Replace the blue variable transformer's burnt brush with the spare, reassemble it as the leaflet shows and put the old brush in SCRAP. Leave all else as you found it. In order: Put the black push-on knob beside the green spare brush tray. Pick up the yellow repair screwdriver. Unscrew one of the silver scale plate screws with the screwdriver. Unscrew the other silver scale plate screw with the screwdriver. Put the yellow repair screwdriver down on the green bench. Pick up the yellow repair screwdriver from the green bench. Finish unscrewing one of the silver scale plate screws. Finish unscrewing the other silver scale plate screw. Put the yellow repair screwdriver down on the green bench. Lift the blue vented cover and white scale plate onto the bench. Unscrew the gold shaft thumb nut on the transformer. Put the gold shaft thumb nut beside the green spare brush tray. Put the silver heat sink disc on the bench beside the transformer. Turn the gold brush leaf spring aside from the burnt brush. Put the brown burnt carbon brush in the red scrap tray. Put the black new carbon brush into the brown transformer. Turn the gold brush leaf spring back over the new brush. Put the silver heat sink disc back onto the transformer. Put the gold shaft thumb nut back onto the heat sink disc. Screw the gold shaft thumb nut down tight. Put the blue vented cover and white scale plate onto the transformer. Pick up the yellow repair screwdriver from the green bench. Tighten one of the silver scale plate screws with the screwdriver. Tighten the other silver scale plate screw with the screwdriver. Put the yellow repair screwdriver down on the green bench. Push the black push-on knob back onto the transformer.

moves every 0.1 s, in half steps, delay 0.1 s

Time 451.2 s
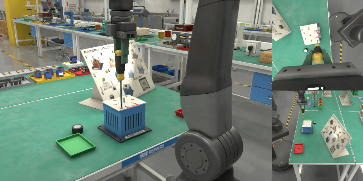C519 R488548461499600499548500412031e539472385

R502504500502566498500
R502504500502538498500
hold
R502504502500510498500
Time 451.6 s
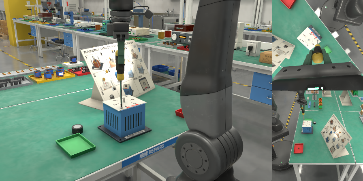C519 R488548461499600500503500400031e540472385

hold
hold
R502498500502508498508
R502492500
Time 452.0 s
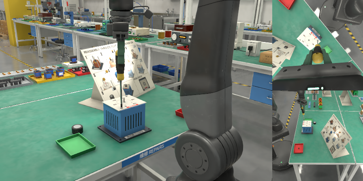C519 R488548461499600499502499400031e539472385

R502484500
R500474500502504498500
R496458501502496500508
R487452508500482502500
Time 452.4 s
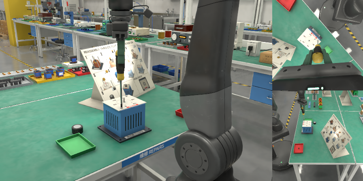C519 R488547461500600500500500400032e540473385

R459476530498446502500
R431494554498412502500
R419504562497396504500
R421508563497392506500
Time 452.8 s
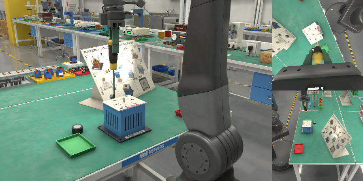C519 R480540467499600499536500407032e533473392

R428520558497392504500
R433536552497392504500
R441554543496390501500
R449568541496390501500
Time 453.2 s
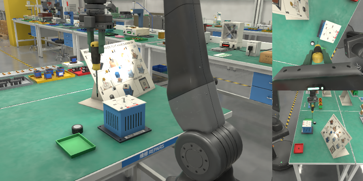C519 R464545480499600495592499462032e517479407

R454578537496390499500
R456580536496394499500
R463580529496412499500
R475576520498434500500
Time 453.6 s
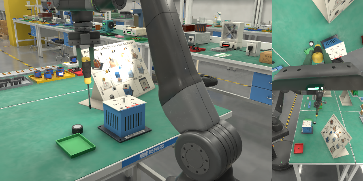C519 R453561489505600492591499541032e504487419

R488558510500464502500
R498540502500488502500
R500526500500498500500
R495518503
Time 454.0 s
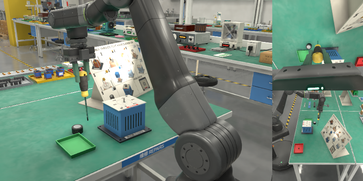C519 R449575492507599492574500567032e498492424

R491512509
R486510514
R478514523502500502500
R471518530
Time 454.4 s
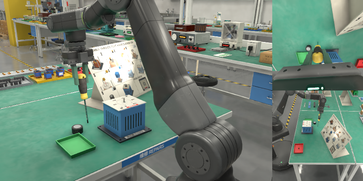C519 R447577494508599493574499568032e495494426

R464524539503502505500
R461532544505502505500
R459538544505500507500
R459544544505500507500
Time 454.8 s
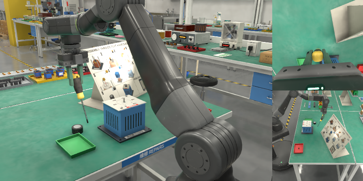C519 R439581503506600495574499567032e489502433

R461550542
R464554539503500505500
R466558535505500505500
R471558532505502505500
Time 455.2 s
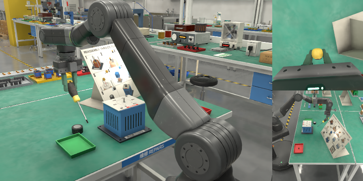C519 R430591512503600497574500568032e482513440

R476560527
R478562523504500503500
R483558518
R488552512
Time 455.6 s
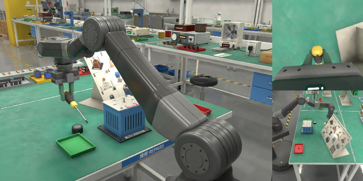C519 R425605519501600500574500567032e477524445

R493542507
R495534505
R498522502
R500512500
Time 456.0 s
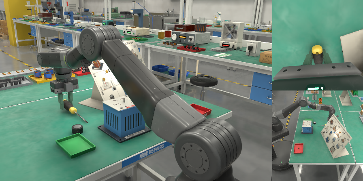C519 R422615521501600500574499567032e474530448

R500504498
hold
hold
hold
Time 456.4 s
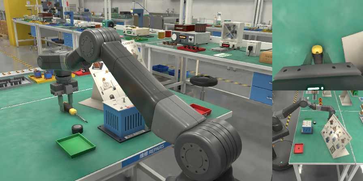C519 R422617521500600500574499567032e474531448

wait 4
R502496498500500502533
hold
hold
R500498498
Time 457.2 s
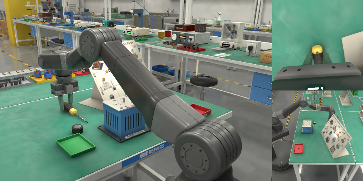C519 R422617521500600500574500567032e474531449

hold
hold
hold
hold
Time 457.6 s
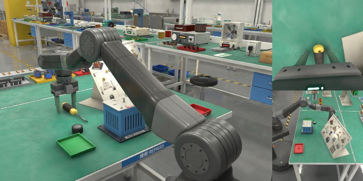C519 R422617521500600500574500567065e474531449

R500490498
R500480498
R506466491
R512456478
R522456451
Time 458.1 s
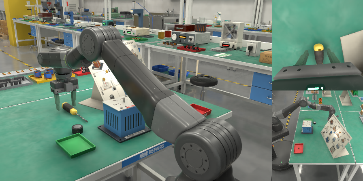C519 R423613521500600500574500567065e475529448

R535474418500502500500
R547488396
R552494387500504498500
R553494383
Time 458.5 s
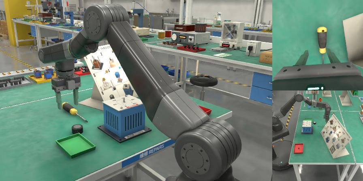C519 R430607505499600500574500567065e481511437

R553494383500502500500
R549494392498502500500
R541496407498502500500
R531498430
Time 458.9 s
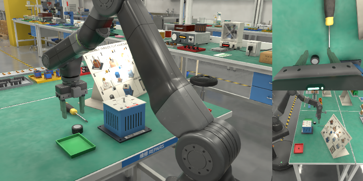C519 R441606481500600501576500565065e490495422

R519498454
R512498478
R506498489
R503498494500502500500
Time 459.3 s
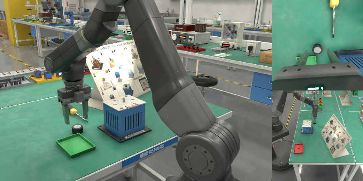C519 R445606471500600500576500565065e494490416

hold
hold
hold
R500512498
R500528498
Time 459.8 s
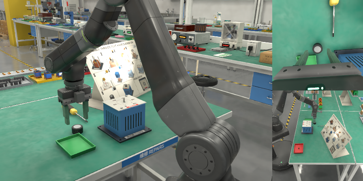C519 R446606470500600500577500564065e494490416

R502540498
R502540498
R502530498500500500500
R500518498
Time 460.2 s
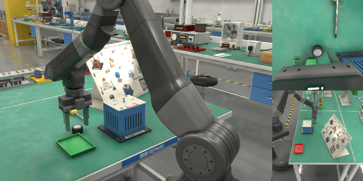C519 R446614470500600500577500564065e491493418

R500508498
R500504498
hold
hold
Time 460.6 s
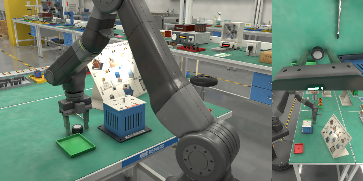C519 R446617470500600500577500564065e490494419

R502498498
hold
R502498498500500500460
R500498498500500500460
R500498498500500500460
hold
R502498498500500500460
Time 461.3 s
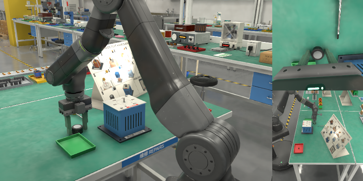C519 R446617470500600500577500564043e490494419

R502498498500500500490
R502498500500500500490
R500498500500500500490
R500496498
R500486498
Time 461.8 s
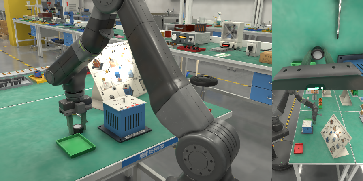C519 R446617470500600500577500564041e490494420

R502472498
R506450499
R512430500
R524412500
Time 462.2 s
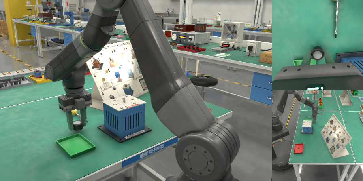C519 R446611470500600500577500564041e492492418

R536402502
R546402503
R554412504
R568430507
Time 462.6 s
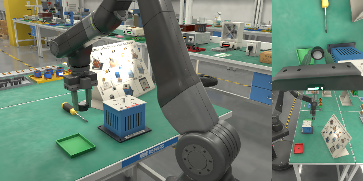C519 R453591471500600500577500564041e504484411

R582448509
R594466509
R602478510
R606488510
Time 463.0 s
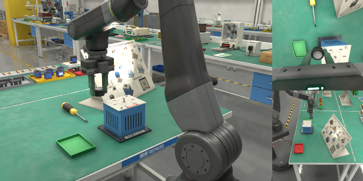C519 R470580473500600500577500564041e517478406

R600496510
R564506504
R526514500
R506512501
